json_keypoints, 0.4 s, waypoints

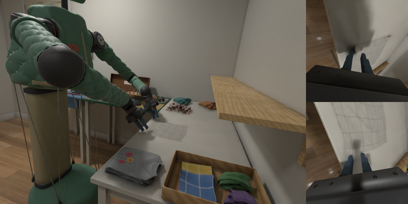R 621 4 811, 60 16 -78, 80 -6 60, 23. L 623 229 811, 56 -30 -77, 78 -12 61, 23. Base. Camera 931 -849 1213, -29 92 -25, 94 32 8
{"right": {"points": [549.5, -16.0, 905.0, 604.2, 4.7, 798.0, 638.7, 2.3, 823.9]}, "left": {"points": [555.4, 264.2, 904.1, 639.4, 226.0, 824.5, 605.6, 231.2, 798.0]}, "base": [0.0, 0.0, 0.000]}

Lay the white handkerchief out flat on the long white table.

{"right": {"points": [538.9, -13.5, 929.1, 579.9, 2.7, 813.5, 630.2, -0.7, 846.6]}, "left": {"points": [543.6, 263.1, 927.2, 630.5, 226.4, 847.0, 580.5, 234.4, 812.5]}}
